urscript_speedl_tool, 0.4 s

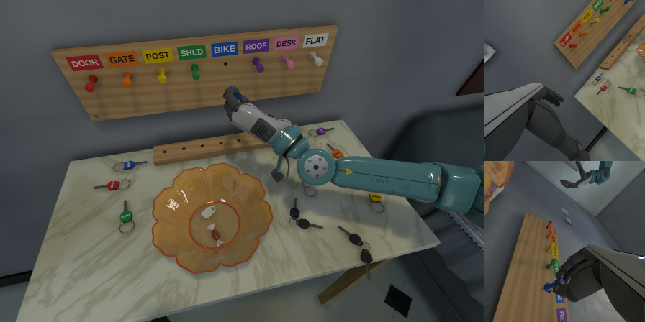R -8 293 439, -27 2 96, -80 -56 -21, 9, tips 15 33 124, 23 57 125, 6 58 125. L -467 263 178, 0 100 -1, 7 -1 -100, 96, tips 15 12 123, 21 -106 124, 4 -106 125. Base. Head -13 49. Camera 504, 0 75 66, 100 0 0

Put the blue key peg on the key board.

speedl(in_tool([0.008, 0.025, 0.035, -0.39, -0.33, -0.15]), a=5) # right
rq_move(255) # right
set_thumb([-0.003, 0.000, -0.002]) # right
set_index([0.000, 0.000, 0.000]) # right
set_middle([0.000, 0.000, 0.000]) # right
speedl(in_tool([0.000, 0.000, 0.000, 0.00, 0.00, 0.00]), a=5) # left
rq_move(0) # left
set_thumb([0.000, 0.000, 0.000]) # left
set_index([0.000, 0.000, 0.000]) # left
set_middle([0.000, 0.000, 0.000]) # left
set_base([0.000, 0.000, 0.000])
set_head([0.00, 0.00])
